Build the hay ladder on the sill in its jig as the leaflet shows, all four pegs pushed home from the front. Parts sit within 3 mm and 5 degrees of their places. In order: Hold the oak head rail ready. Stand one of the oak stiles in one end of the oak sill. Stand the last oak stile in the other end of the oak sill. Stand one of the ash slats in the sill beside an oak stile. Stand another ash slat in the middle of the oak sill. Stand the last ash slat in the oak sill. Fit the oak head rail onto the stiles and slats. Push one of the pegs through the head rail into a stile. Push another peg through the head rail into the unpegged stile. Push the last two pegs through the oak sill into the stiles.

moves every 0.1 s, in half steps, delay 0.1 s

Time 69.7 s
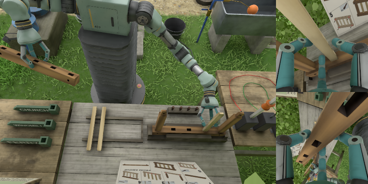C559 R391670389511587452535542584044t500464647i523514645m478514645e329636458 L605737340494529404400499506051t500534646i529483647m471483647e579728459

L500496510m499500500
L499494523
L500490544
L498488563
L489486574499502498500e498510566
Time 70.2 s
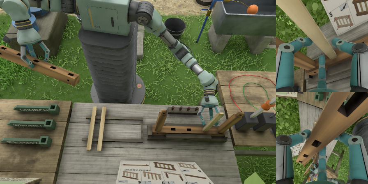C559 R391670389511587452535542584044t500464647i523514645m478514645e329636458 L605736344494529405400499506052t500534646i529483647m471483647e580729465

L474484575499504496500e493512569
L446484565499510488500e486514564
L418484551500516483500e485514555
L384486533498524477500
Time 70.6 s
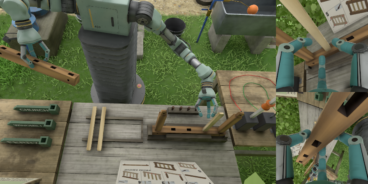C559 R391669389511587452535542584044t500464647i523514645m478514645e329636458 L602735354493529405400501508052t500534646i529483647m471483647e579730474

L360486521498528472500
L344488512498532470500
L339486511497534468500e476518505
L338486510498534467500e477520495
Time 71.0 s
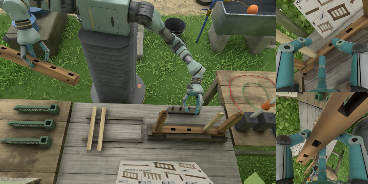C559 R391670389511587452535542584044t500464647i523514645m478514645e329636457 L577733359482530406405518524052t500534646i529483647m471483647e575734481

L338486510497534468500e476520483
L339486509497534465500e483518473
L343488506497536465500e487514460
L346490501497540461500
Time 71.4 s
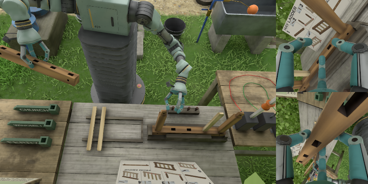C559 R391670389511587452535542584044t500464647i523514645m478514645e329636457 L554731360472533410414534539052t500534646i529483647m471483647e571736479

L352492495497544458500
L357496489497550451500
L362500482498556445500e522470386
L371504477498562438500e522456365
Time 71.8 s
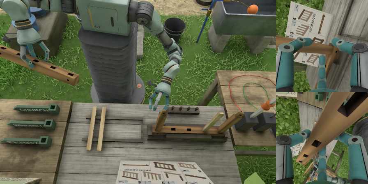C559 R391670389511587452535542584044t500464647i523514645m478514645e329636458 L528730359460540417436553556052t500534646i529483647m471483647e571737469

L374506472497568433500e513448349
L379508468496570429500e496442336
L381510467498572428500e470444333
L382514469498572428500e443452337
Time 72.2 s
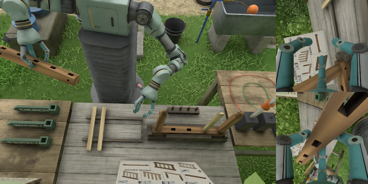C559 R391670389511587452535542584044t500464647i523514645m478514645e329636458 L503733354450558435490570570052t500534646i529483647m471483647e572727439

L383520470498572428500
L384528472496570429500
L385534473497570431500
L388540474497570431500
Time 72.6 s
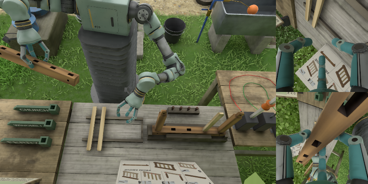C559 R391670389511587452535542584044t500464647i523514645m478514645e329636458 L484738350456577454546564562052t500534646i529483647m471483647e558720415

L389546476498572428500e358468397
L392552476497572426500
L393554478498570428500
L400550480499566432500
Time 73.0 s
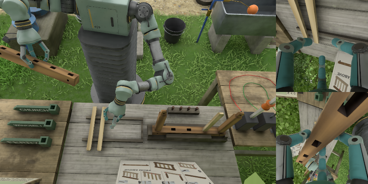C559 R391670389511587452535542584044t500464647i523514645m478514645e329636458 L467746345474591467587536533052t500534646i529483647m471483647e534715399

L410546483497558441500
L433534489498546455500
L455522492498530470500
L479510498498516484500
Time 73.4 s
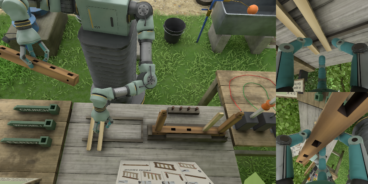C559 R390670389511587452535542584044t500464647i523514645m478514645e329636458 L454754343494596471600507504052t500534646i529483647m471483647e517711395

hold
hold
hold
hold
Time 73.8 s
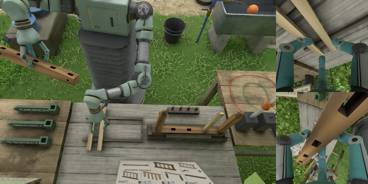C559 R391670389511587451535542584044t500464647i523514645m478514645e329635458 L451756342499596471600500497052t500534646i529483647m471483647e512710394

L501496502
hold
L501500502
L504520502
L504542502
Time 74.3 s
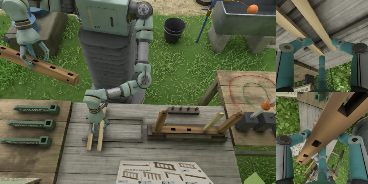C559 R390670389511587452535542584044t500464647i523514645m478514645e329636458 L451756342499596471600500497052t500534646i529483647m471483647e512710394

L504562502
L502566503
L502558503
L502540503t500495500i496503500m505503500
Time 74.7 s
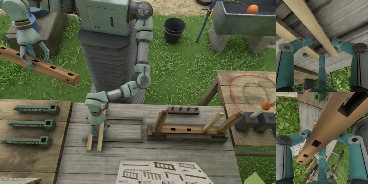C559 R391670389511587452535542584044t500464647i523514645m478514645e329636458 L451764342499596471600500497052t500534646i529483647m471483647e511714396

L502522503t500488500i490506500m511506500
Li489506500m511506500
Lt500489500i489506500m510506500
Lt500498499i497502498m504503498
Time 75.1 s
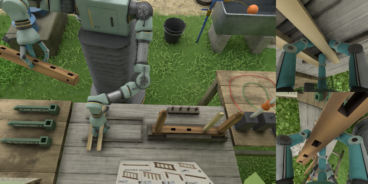C559 R391670389511587452535542584044t500464647i523514645m478514645e329636458 L451770342499596471600500497034t500525647i522487647m478487647e511716398

Lt500495497i495504496m506505496
Lt500494496i496505496m505506495
Lt500490497i495506498m506506497
Lm504506498
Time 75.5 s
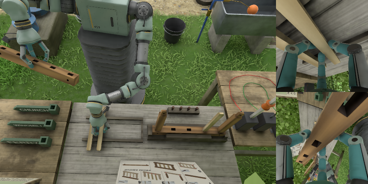C559 R390670389511587452535542584044t500464647i523514645m478514645e329636458 L451770342499596471600500497028t500525646i518488645m483489645e511716398

Lt500491498i497506499m503506499
hold
hold
hold
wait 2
